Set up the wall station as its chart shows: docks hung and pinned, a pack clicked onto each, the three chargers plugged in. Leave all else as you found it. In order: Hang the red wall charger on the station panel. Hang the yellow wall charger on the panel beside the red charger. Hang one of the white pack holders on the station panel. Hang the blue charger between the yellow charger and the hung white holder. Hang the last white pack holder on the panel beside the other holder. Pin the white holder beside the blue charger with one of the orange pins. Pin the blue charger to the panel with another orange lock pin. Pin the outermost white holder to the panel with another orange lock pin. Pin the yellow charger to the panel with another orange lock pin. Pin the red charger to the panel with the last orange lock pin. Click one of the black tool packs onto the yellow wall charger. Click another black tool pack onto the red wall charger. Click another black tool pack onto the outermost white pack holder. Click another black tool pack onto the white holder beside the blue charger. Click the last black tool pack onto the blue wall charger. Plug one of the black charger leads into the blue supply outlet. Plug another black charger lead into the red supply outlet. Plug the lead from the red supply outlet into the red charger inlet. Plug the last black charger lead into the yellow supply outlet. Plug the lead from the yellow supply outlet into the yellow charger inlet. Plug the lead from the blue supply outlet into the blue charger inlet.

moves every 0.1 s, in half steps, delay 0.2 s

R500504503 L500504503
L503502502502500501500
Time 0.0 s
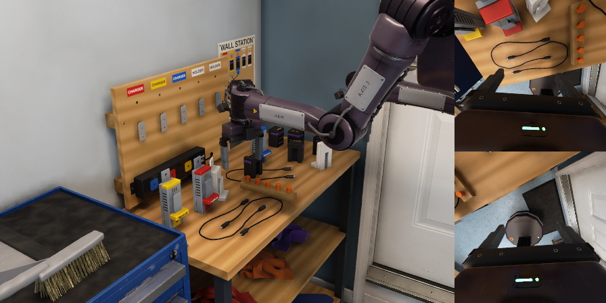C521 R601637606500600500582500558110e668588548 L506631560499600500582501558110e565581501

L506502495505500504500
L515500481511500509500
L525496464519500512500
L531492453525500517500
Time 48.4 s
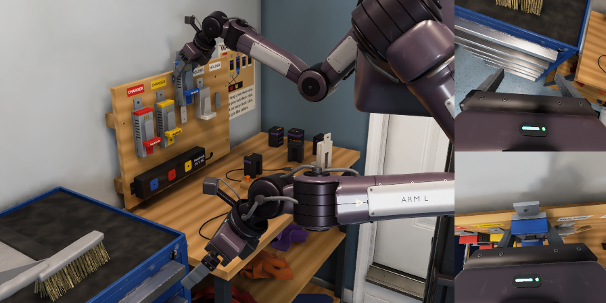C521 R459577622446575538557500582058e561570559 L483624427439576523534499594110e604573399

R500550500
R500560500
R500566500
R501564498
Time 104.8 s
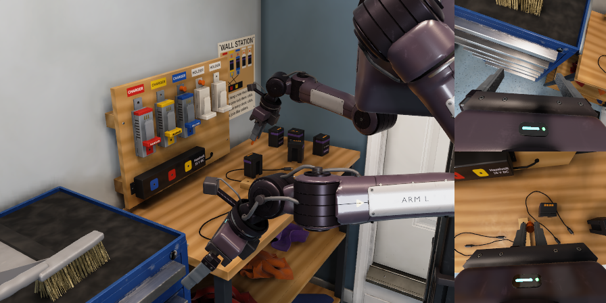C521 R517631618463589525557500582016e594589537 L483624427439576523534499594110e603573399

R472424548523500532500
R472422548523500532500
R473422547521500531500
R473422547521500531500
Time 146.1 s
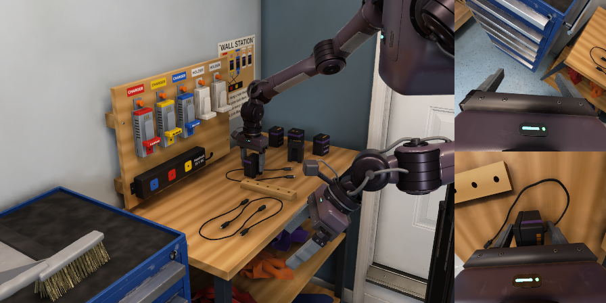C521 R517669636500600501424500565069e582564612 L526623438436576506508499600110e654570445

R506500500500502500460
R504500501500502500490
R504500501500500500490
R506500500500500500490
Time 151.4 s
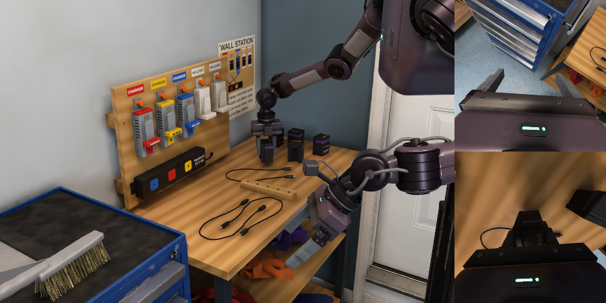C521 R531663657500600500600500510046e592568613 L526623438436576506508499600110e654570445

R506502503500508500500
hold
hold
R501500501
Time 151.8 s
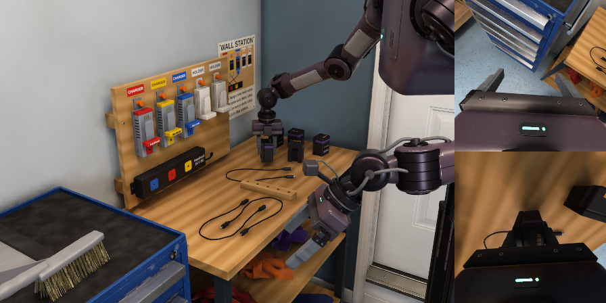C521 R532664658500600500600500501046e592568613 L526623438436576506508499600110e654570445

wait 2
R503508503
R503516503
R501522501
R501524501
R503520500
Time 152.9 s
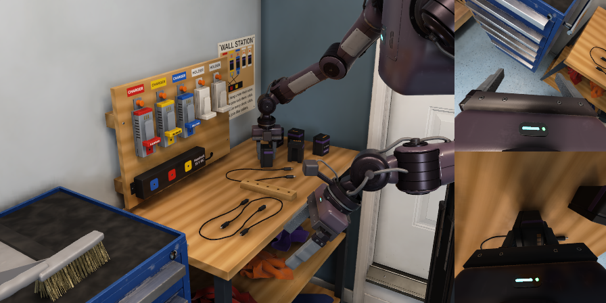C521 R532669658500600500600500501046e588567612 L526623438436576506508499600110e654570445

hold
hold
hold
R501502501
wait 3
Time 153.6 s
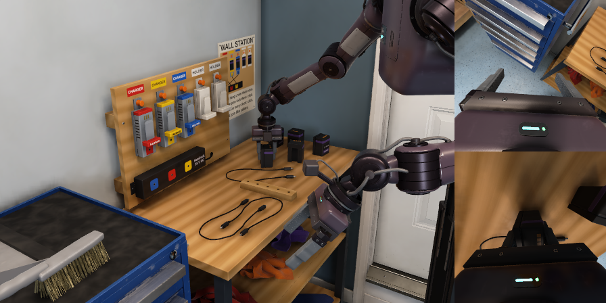C521 R532669658500600500600500501046e588567612 L526623438436576506508499600110e654570445

R503506500499500501513
hold
hold
hold
hold
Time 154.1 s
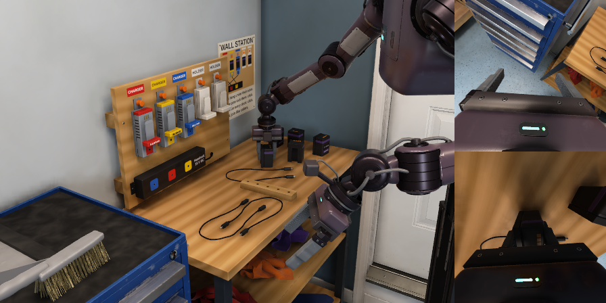C521 R532669658500600500600500501046e587566612 L526623438436576506508499600110e654570445

R503504503
hold
hold
hold
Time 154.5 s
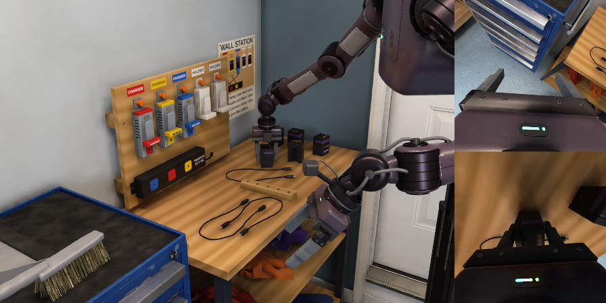C521 R532670658500600499600500501059e587566612 L526623438436576506508499600110e654570445

R503494500
R503482500
R503466503
R506452503
R504442501500498500500
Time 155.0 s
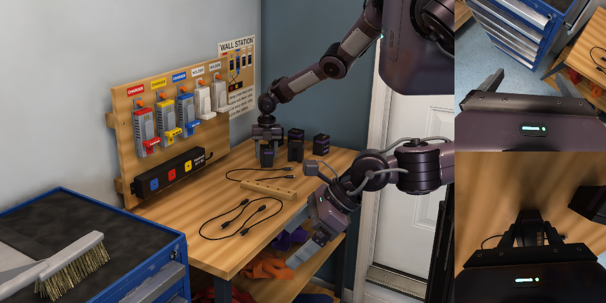C521 R532668658500600499600500501059e589567612 L526623438436576506508499600110e654570445

R504440501501496501520
R506440503503490503500
R507442501506482506500
R508446503508476511500
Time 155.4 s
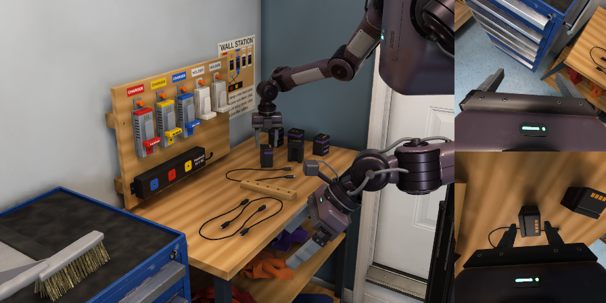C521 R532655658499600501600501503059e596569613 L526623438436576506508499600110e654570445

R510452504510472513500
R510464504511468511500
R510474504511468511500
R510488501510468513500
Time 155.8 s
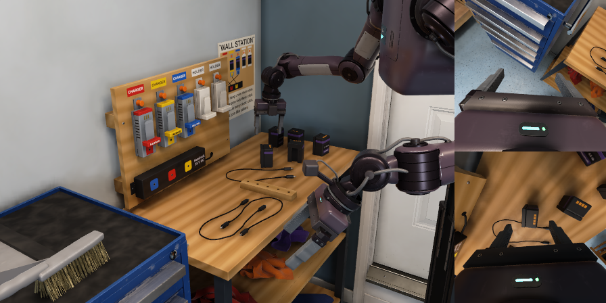C521 R533642659492599507598507520079e605571613 L526623438436576506508499600110e654570445

R508500503510468513500
R510510504511468511500
R508516503513468513500
R510520501511468514500
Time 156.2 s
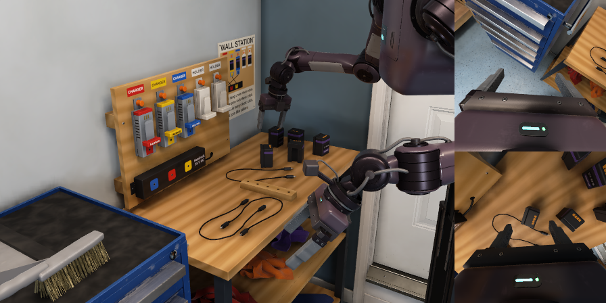C521 R535638659480597512589512544079e616572613 L526623438436576506508499600110e654570445

R510522501511470514500
R508520503513470513500
R510520501511468511500
R510520501511468514500
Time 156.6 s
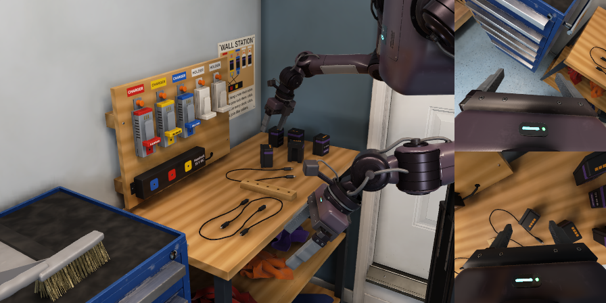C521 R536641659468593515574515566079e627571612 L526623438436576506508499600110e654570445

R510522501511468514500
R508520500513468513500
R510520501513470513500
R510520501511470511500
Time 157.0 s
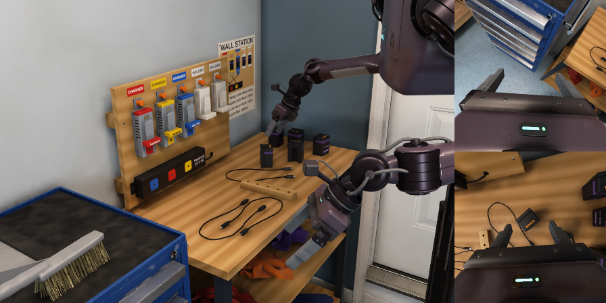C521 R538645659455588514554514583079e634569612 L526623438436576506508499600110e654570445

R510520501511468511500
R508520500513468513500
R508520500511470514500
R510518501510472513500
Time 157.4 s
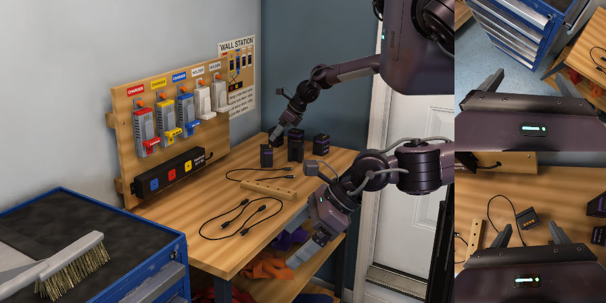C521 R539648659445583510531510595079e638567612 L526623438436576506508499600110e654570445

R511516500510474510500
R508514500508478509500
R506512500506484506500
R503508503504490504500
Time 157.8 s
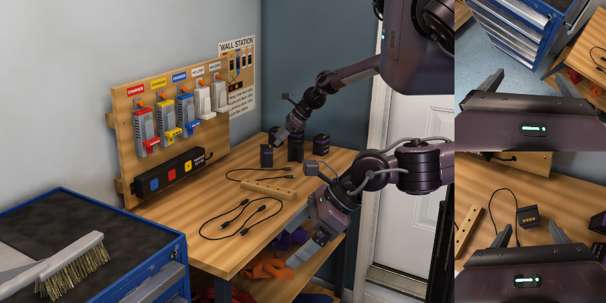C521 R541651659436577503509503600079e638565614 L526623438436576506508499600110e653570445

R503508503503494503500
hold
hold
hold
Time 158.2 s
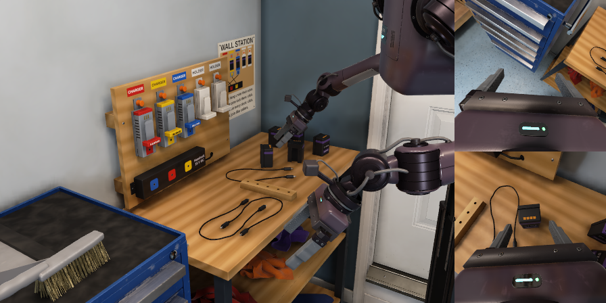C521 R541653658433574500500499600079e637565615 L526623438436576506508499600110e653570445

R499508501
R490516501
R480526503
R472534503
R469538503
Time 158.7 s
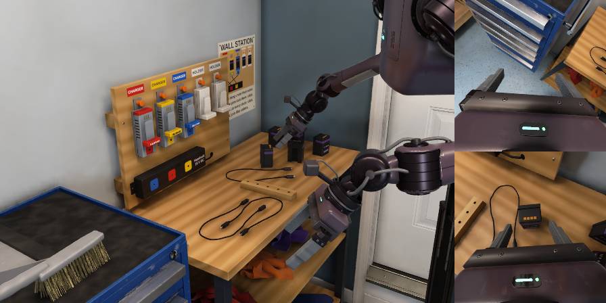C521 R540654658433574500500500600079e636565615 L526623438436576506508499600110e653570445

R469538503499500499500
R475536503
R479530501
R487522501
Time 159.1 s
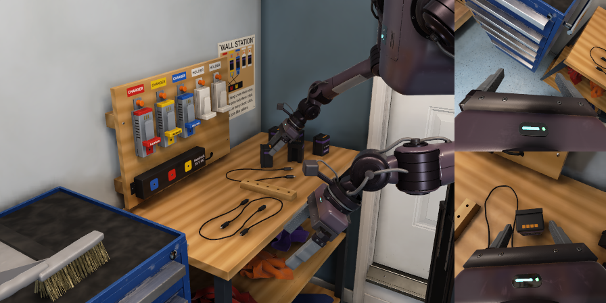C521 R533661658433574500500500600079e625568615 L526623438436576506508499600110e653570445

R492514503
hold
hold
R503504503499500501460
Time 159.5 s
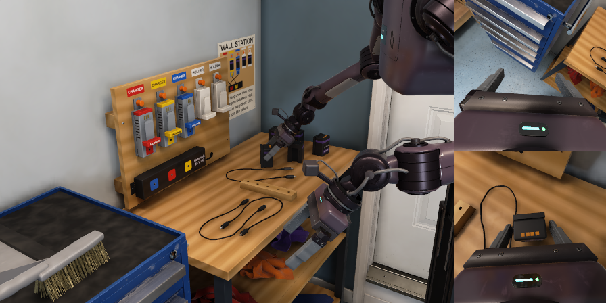C521 R529666658433574500500500600079e618570615 L526623438436576506508499600110e654570445

R503504503499500501460
R501506504500498500460
hold
R500504503500500500460
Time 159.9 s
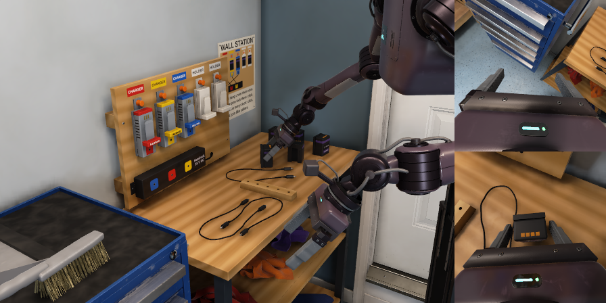C521 R529666658433574499500501600079e618570615 L526623438436576506508499600110e654570445

R501504501500500500460
R501504501500500500490
R503504503500500500490
R503504503500500500490
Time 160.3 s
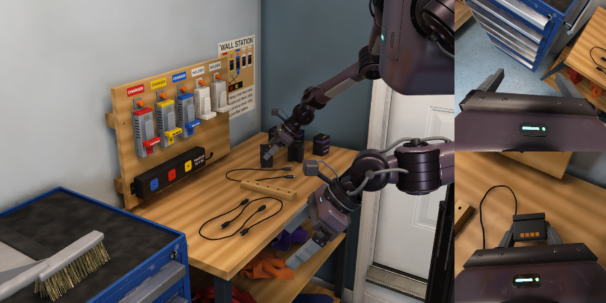C521 R529666658433574499499500600056e618570615 L526623438436576506508499600110e654570445

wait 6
R501506504
hold
hold
hold
R501488504
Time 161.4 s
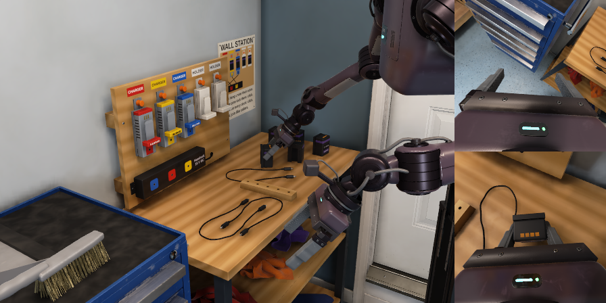C521 R529666658433574499499500600056e618570615 L526623438436576506508499600110e654570445

R499470501
R484450490499504501500
R473438476499508501500
R459432462501510501500
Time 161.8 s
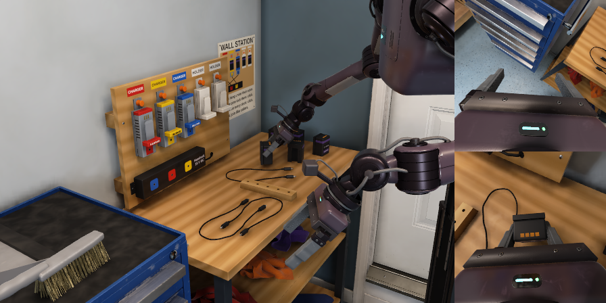C521 R529661658433575500500500600056e621569615 L526623438436576506508499600110e654570445

R446432452501512501500
R439434448499514501500
R439436450499514501500
R441434449499514501500
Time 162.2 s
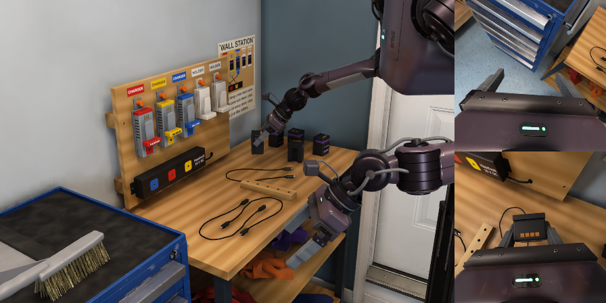C521 R518646649434575506509500600056e629570613 L526623438436576506508499600110e654570445

R444434449499514501500
R442434448500514503500
R444436449501512501500
R444434449500512500500
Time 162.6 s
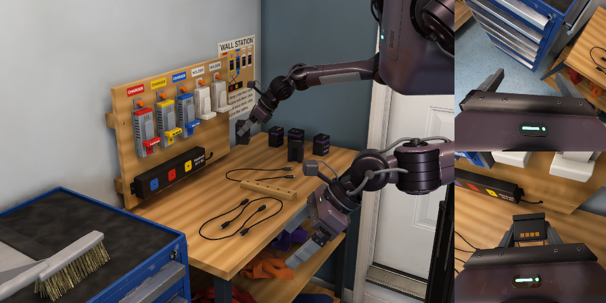C521 R505632637435575513520500598056e628573609 L526623438436576506508499600110e654570445

R444434449499514501500
R444436449499514501500
R445436448499514501500
R445432448499514501500
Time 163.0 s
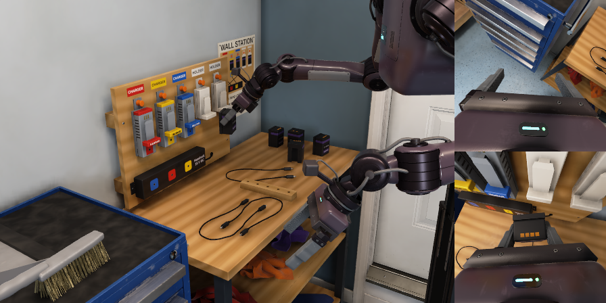C521 R492617625436574520530500595056e620577606 L526623438436576506508499600110e654570445

R446434449499514501500
R445434448499512501500
R444438446500512500500
R441446446500514500500
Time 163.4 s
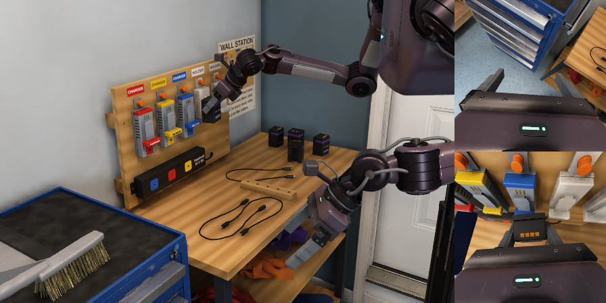C521 R479603614439574527541500591056e605580601 L526623438436576506508499600110e654570445

R441452443499516501500
R442460445500516503500
R448470450500514503500
R465480465499508501500
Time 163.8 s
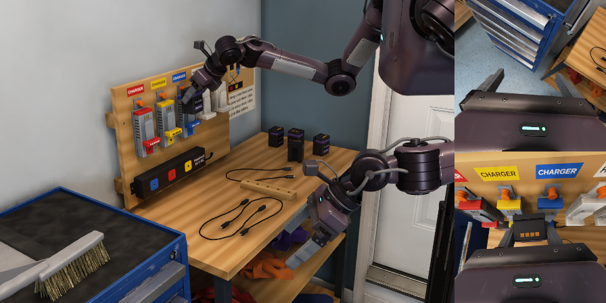C521 R464591601443574534551500586056e588577598 L526623438436576506508499600110e654570445

R482488479499504501500
R496496490
hold
R506502500
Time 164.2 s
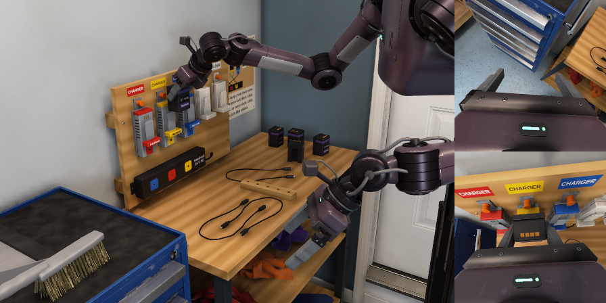C521 R456587594444574538557500582056e577572597 L526623438436576506508499600110e654570445

R504502499499500499500
hold
hold
hold
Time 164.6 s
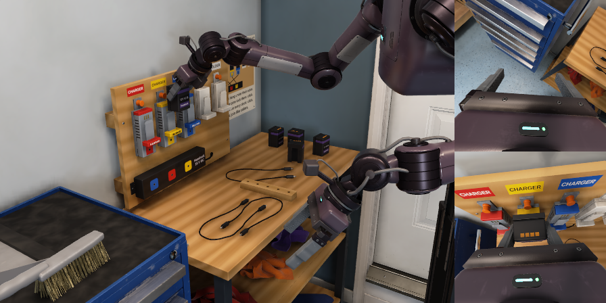C521 R456588594445574538557500582056e576571597 L526622438436576506508499600110e654570445

hold
R507498501
hold
hold
